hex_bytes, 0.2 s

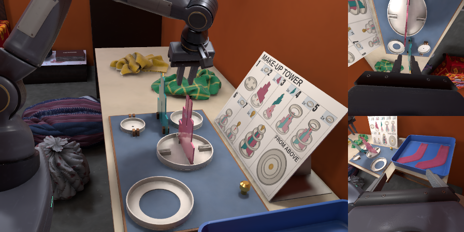R -18 326 163, 57 52 63, 69 11 -72, 110. L 50 360 844, -9 92 37, -97 0 -24, 22. Camera 600, 3 49 87, 100 -5 0

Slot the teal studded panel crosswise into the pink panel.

8008008008008008000005F48828887FC81F805B60
